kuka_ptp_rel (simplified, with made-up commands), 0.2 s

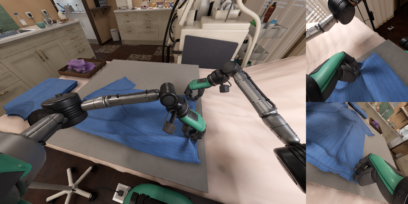R joints 65 18 -38 67 74 -81 -55, 613 -61 799, 1 4 -100, 15 99 4, 6, tips 15 37 123, 21 59 125, 4 59 125, -13 54 122, -27 56 109. L joints 75 34 -76 114 80 -62 -14, 384 -54 806, -6 1 -100, -2 100 1, 0, tips 16 -42 123, 21 -57 125, 4 -57 125, -13 -53 121, -28 -55 109. Torso joints 173. Base. Head 15 35. Camera 178 23 1215, 65 21 -73, 25 -97 -6

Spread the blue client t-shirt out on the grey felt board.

R: GRIP(10.7)
L: PTP_REL {A1 0.09, A2 -0.49, A3 -0.02, A4 -0.34, A5 -0.10, A6 -0.06, A7 0.15}
L: GRIP(8.4)
L: SET_thumb({thumb_x -1.0, thumb_y 10.3, thumb_z 1.7})
L: SET_index({index_x 0.2, index_y -5.9, index_z 1.0})
L: SET_middle({middle_x 0.4, middle_y -4.2, middle_z 0.2})
L: SET_ring({ring_x 0.0, ring_y -6.7, ring_z 0.0})
L: SET_little({little_x 0.0, little_y -5.0, little_z 0.0})
